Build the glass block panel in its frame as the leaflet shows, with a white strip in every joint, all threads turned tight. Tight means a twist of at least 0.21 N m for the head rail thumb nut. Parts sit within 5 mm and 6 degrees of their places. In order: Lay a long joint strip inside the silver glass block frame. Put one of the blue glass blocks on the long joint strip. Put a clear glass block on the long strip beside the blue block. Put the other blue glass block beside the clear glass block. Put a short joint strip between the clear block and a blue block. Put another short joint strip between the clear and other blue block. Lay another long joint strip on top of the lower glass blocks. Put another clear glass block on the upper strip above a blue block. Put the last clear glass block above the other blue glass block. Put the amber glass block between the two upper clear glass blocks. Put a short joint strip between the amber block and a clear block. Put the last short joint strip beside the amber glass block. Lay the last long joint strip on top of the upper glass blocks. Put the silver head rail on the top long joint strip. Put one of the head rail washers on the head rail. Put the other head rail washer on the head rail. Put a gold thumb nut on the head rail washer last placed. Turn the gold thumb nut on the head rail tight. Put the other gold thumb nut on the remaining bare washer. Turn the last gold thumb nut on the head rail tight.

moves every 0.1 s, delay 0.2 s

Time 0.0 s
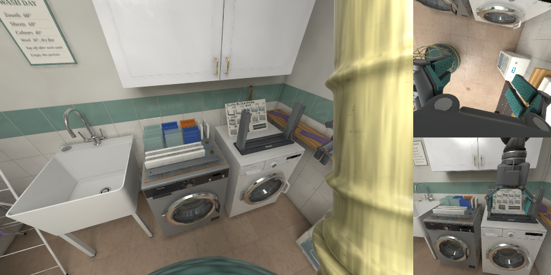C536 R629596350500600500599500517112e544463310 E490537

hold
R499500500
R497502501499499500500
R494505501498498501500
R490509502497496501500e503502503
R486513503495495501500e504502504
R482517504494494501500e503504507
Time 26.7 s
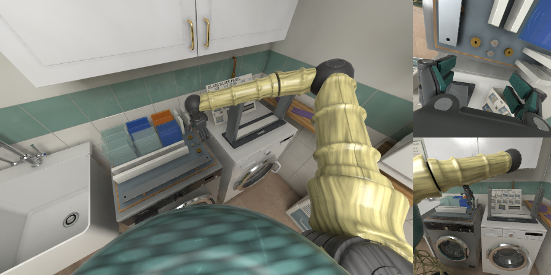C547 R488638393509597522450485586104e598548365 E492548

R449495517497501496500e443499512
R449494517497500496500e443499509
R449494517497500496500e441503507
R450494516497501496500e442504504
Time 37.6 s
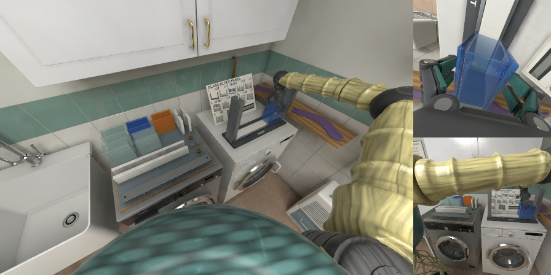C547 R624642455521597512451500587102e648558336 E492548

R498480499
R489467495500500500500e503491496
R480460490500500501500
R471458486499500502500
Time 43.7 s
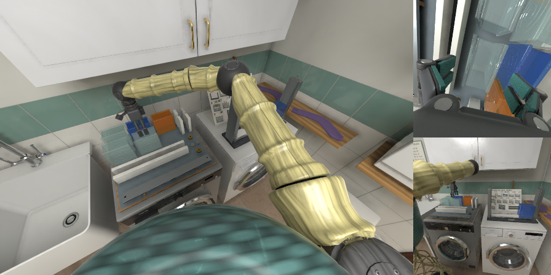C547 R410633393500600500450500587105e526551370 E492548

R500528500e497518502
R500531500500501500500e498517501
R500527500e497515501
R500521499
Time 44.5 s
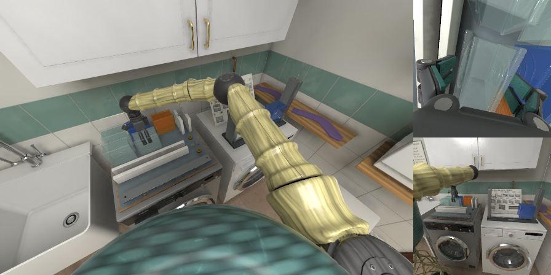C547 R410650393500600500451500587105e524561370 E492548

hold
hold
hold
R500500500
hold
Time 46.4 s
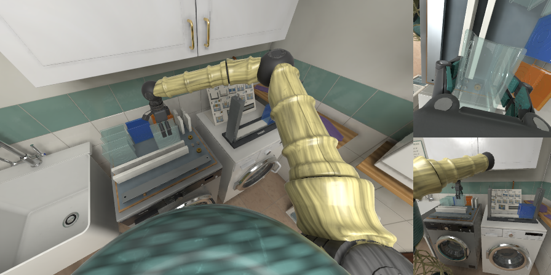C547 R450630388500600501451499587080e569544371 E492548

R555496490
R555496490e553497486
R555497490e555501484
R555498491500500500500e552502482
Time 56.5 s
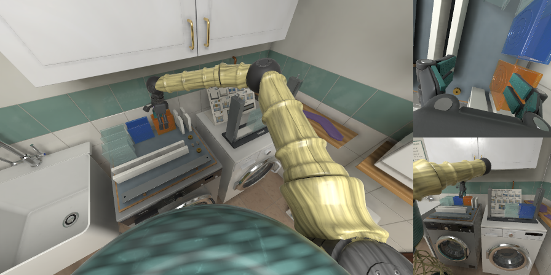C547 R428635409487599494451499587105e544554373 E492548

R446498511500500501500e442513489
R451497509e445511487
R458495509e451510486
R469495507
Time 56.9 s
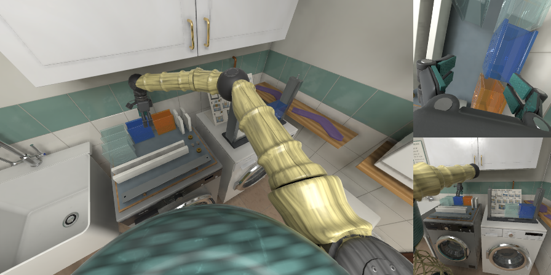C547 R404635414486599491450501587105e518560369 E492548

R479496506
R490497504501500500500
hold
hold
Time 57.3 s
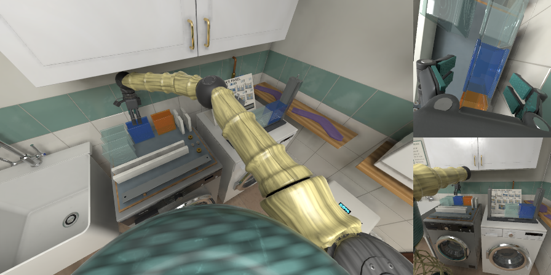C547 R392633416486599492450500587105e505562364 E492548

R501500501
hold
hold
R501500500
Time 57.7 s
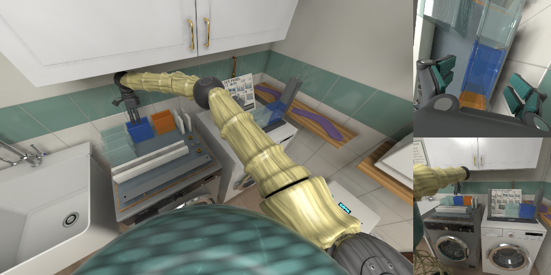C547 R392633417486599492450500587105e505562364 E492548

R502501501
R502501501
R501501500
hold
hold
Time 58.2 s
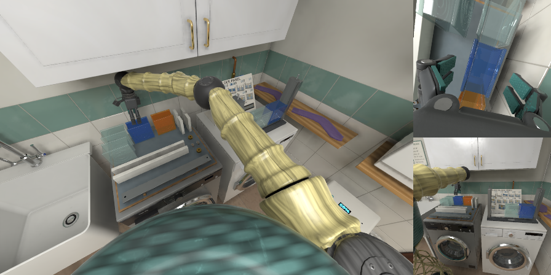C547 R392633417486599492450500587105e506562364 E492548

R499510500500501500500
R498521501
R498528501500501500500
R499529501
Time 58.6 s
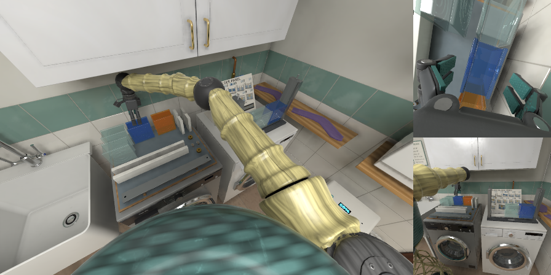C547 R392638417486599492451500587105e505564364 E492548

R500526499e499518500
R500520499
R500511500
R500503500
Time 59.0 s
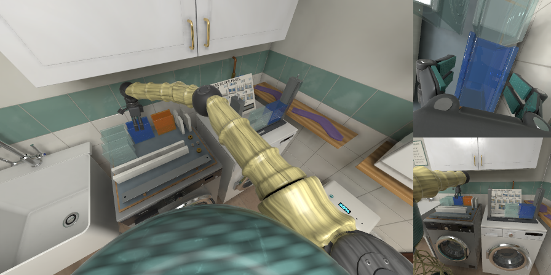C547 R392649417486599492451500587105e504571364 E492548

hold
R500499500500500500465
hold
hold
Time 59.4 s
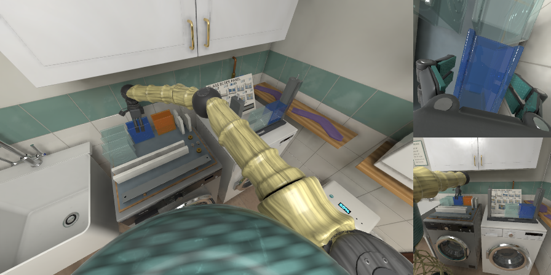C547 R392650417486599492451500587104e503572364 E492548

R500500499
hold
hold
hold
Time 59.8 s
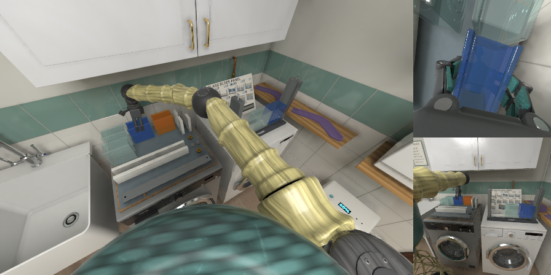C547 R392650417486599492451500587080e503572364 E492548

hold
R500492499
R501483498
R506473494
R512469487
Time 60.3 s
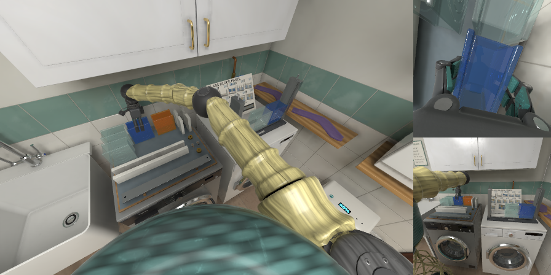C547 R392648416486599492451500587080e505570363 E492548

R520468476e536473512
R525473467e544475513
R528479461499498500500
R528482456498497500500
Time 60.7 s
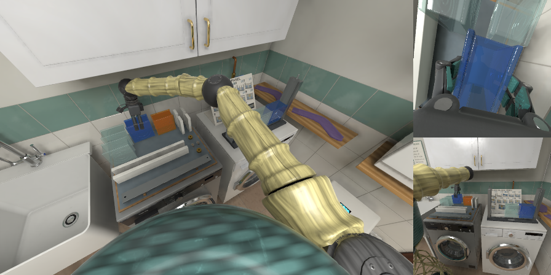C547 R399637407486599493451499587080e518559368 E492548

R530483457e540480507
R535485460499498500500
R542488468
R547489477e547485503
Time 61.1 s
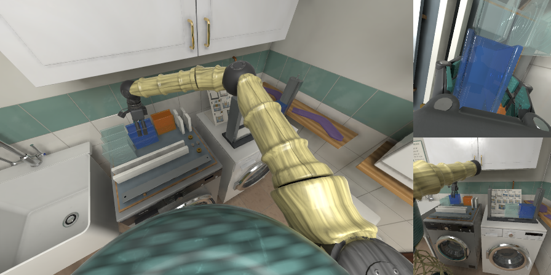C547 R413633389486599491449500586080e537550371 E492548

R551489485500500499500e550487501
R553491491501501499500e550487499
R554491495e551488497
R554490497500501500500e552490495
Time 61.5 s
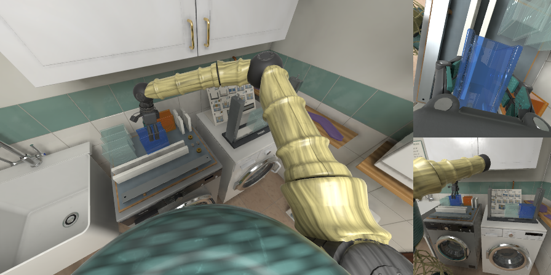C547 R434630381487599492449500586080e558544371 E492548

R554488498500502500500e550492493
R554487497
R553487496
R552485495e550493486
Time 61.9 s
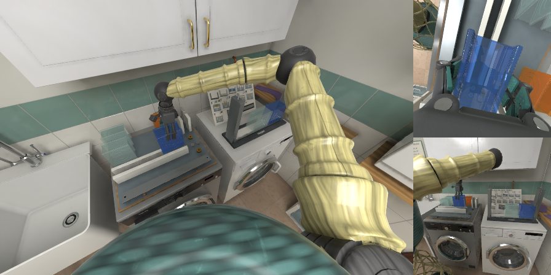C547 R457628380487599493450500587080e581540368 E492548

R552484494500500499500e551495484
R552484493e550495481
R552484494e550495478
R552483494e549495476
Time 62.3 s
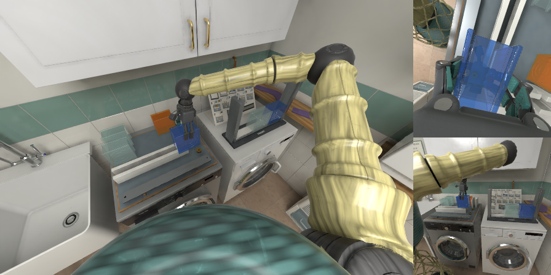C547 R480623377488599493450500587080e603538361 E492548

R552484495500500499500e549496474
R553485495501501498500e547498472
R553487496
R553486497
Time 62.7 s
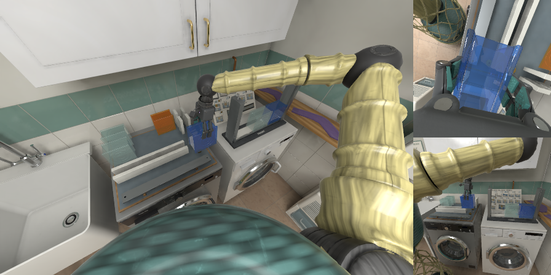C547 R502618375489599494451500587080e624537349 E492548

R553486498501500499500e546505466
R553486499
R552487502
R553488505
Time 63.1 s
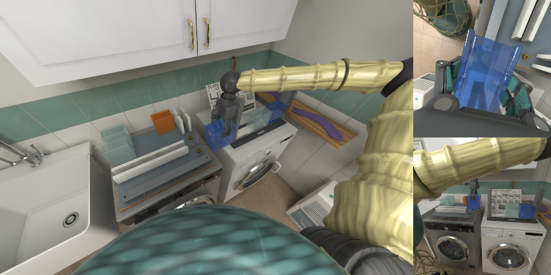C547 R525614373490599495451499587080e643539335 E492548

R552488510e537515464
R551488514500501501500e531516467
R549488520e525512471
R547488525499500501500
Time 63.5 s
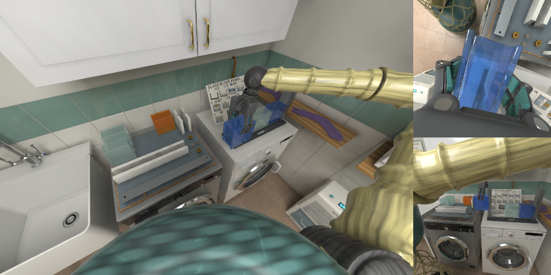C547 R548611377489599495451499587080e658544319 E492548

R544488529499500502500
R542489531
R537490530500500501500
R530491526
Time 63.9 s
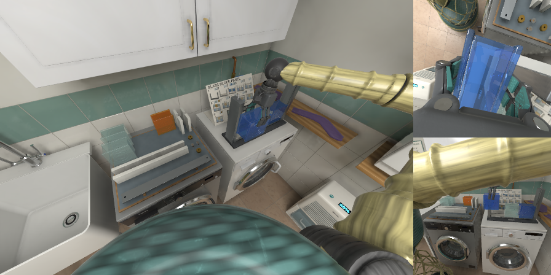C547 R568608389487599493451500587080e664548311 E492548

R521492521
R514492514e500504501
R507493507e500504501
hold
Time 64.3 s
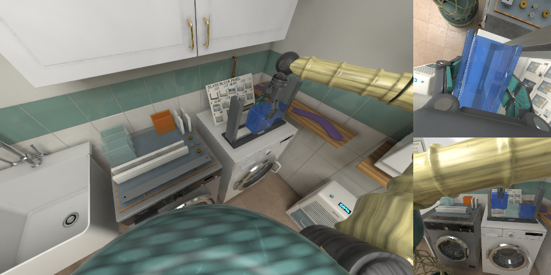C547 R578606398486599493451500587080e665549310 E492548

R499494500
hold
hold
hold
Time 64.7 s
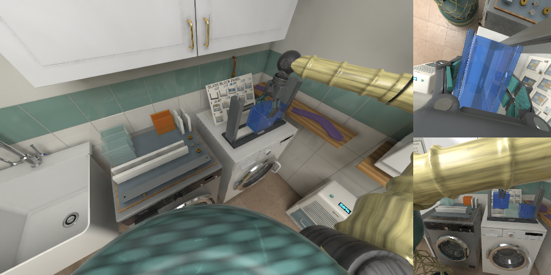C547 R579606398486599493451500587080e665549310 E492548

R499494499
R498494498
hold
hold
hold
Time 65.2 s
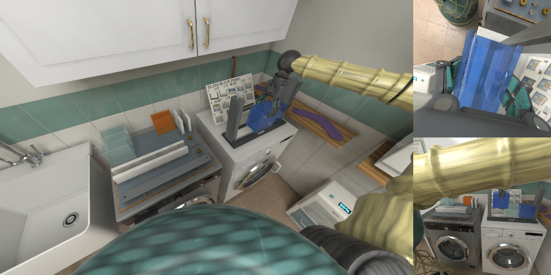C547 R579606398486599493451500587080e665549310 E492548

R494496507
R489496516
R483496525
R481497529
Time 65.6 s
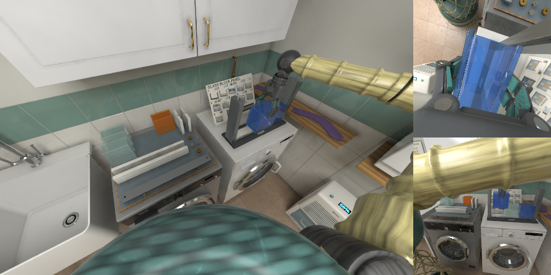C547 R577606401486599493451499587080e662548314 E492548

R480496529
R481496526
R482497520
R482498514e485500517
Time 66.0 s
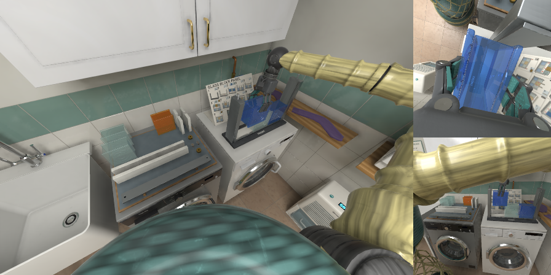C547 R570606413486599492451500587080e653544325 E492548

R486500508e490503512
R491505504e494503507
R496515500
R499525498
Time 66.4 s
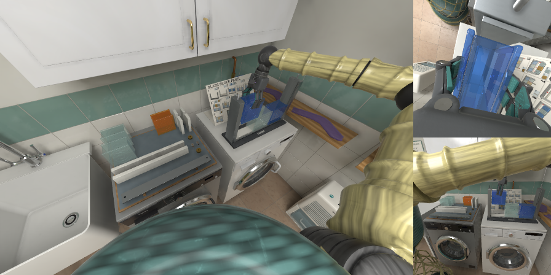C547 R564608419486599493451500587080e648544331 E492548

R500532498
R500535499
R499537499e499515505
R499534499e499517505
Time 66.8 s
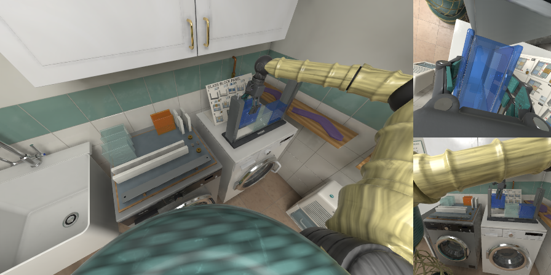C547 R563622419486599493451499587080e648548332 E492548

R500529498e498513505
R499521498
R496511497
R495505496
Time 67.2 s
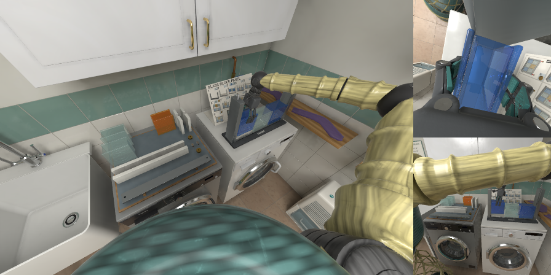C547 R563638419486599493451500587080e647555334 E492548

R496503497
R498503498
R498500498
hold
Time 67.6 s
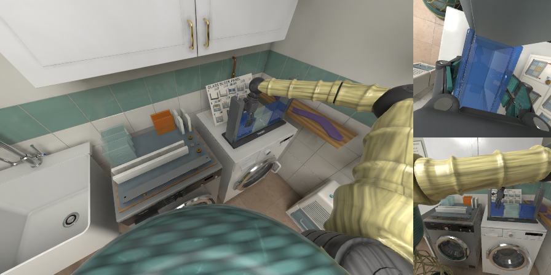C547 R562643419486599493452500587080e647556335 E492548

R498496498
hold
R499495499
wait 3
R499499499500500500522
R498499498
R498499498
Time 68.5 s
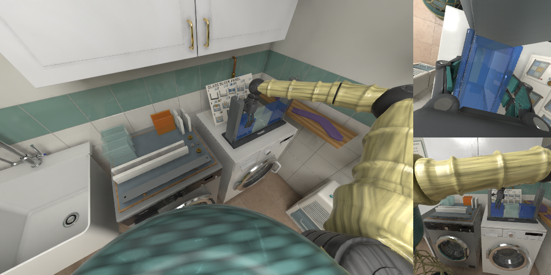C547 R562644419486599493452500587080e646556335 E492548

hold
hold
hold
R499499499
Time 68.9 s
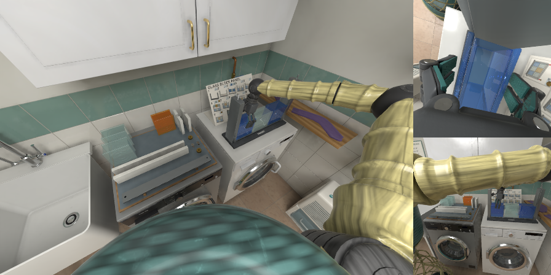C547 R562644419486599493451500587102e647556335 E492548

R499491499
R499480499
R499467499500503500500
R499456497499506500500e504486493
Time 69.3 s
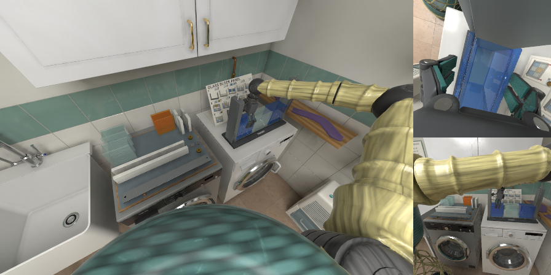C547 R562641419486599493452500587102e647554335 E492548

R498448495498509499500e504483492
R498446492498511498500e503480492
R497446489499512497500e503478491
R495448487499513496500e501478492
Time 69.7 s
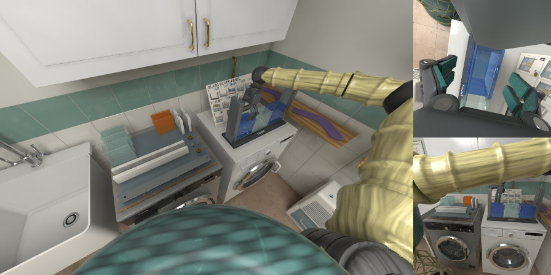C547 R561622417486599493461501592102e649546331 E492548

R490450487500513495500e497476495
R485453487500514495500e493476499
R477462491500514495500e488478504
R471474496501514496500
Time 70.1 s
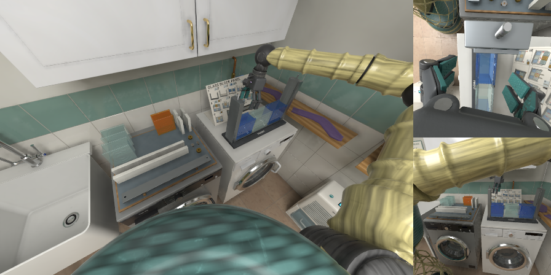C547 R558599412491599496480503598102e648536329 E492548

R463486501501516498500
R456496505502517499460
R453507506502518499460e470489522
R453515505503518499460e471495522
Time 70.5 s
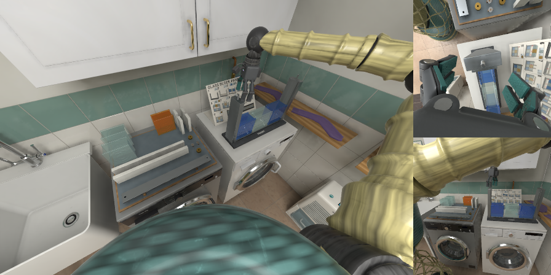C547 R545589411494600499504502600102e638528335 E492548

R456522503503518500460e472497520
R458526501504518501480e473497518
R461529501504518503500e476501517
R464532500504518504500e479506516
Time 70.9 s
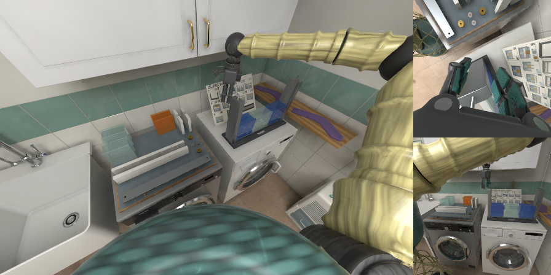C547 R528595413496600503528498596047e628526342 E492548

R466534501504518504500e480508515
R467536503504517505500e478509516
R466537506503516505500e476511517
R464538510502516505500e471515520
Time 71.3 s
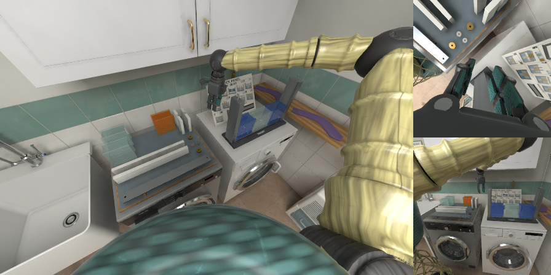C547 R509611414494599511556495582039e615528352 E492548

R462536515500515504500
R461532520497514502500
R459524525494514499500e447516523
R458516528492514496500e440518522
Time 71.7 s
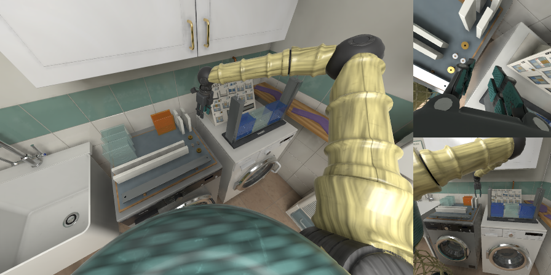C547 R494627419491599513574498567039e599534361 E492548

R460509527493511496500
R464505524494508496500
R474501519496505497500
R481501513498503499500
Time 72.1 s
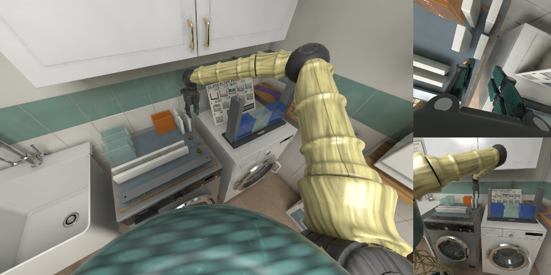C547 R476633431498600503585501552039e574541369 E492548

R491500508
hold
R500499500501500500500
R500500499
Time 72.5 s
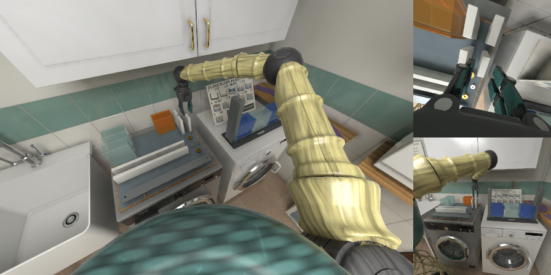C547 R470633436499600500587501549039e566543371 E492548

Re501503501
R501505500
R501512500
R501517500
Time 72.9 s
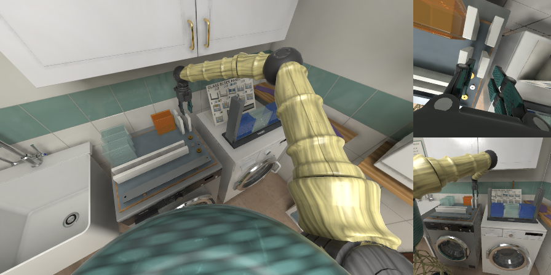C547 R470634436500600500587500549039e566544371 E492548

R500520500
R500518500e498512503
R500514499e500510502
R500507499e500505501
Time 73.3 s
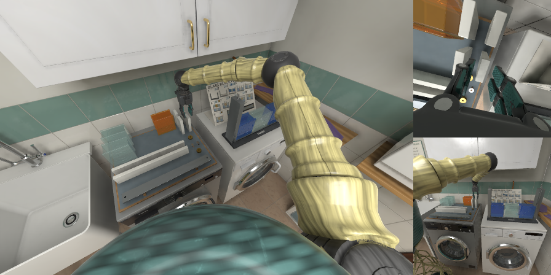C547 R470641436500600500587500549039e565548372 E492548

hold
hold
R500499500500500500472
R500500500
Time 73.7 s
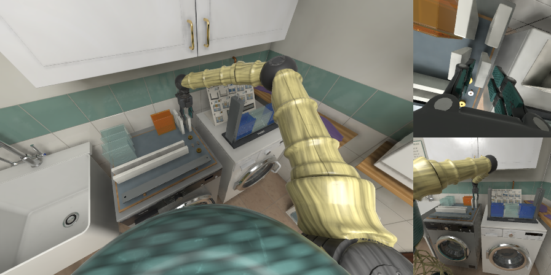C547 R470644436500600500587500549039e565549372 E492548

hold
hold
hold
hold
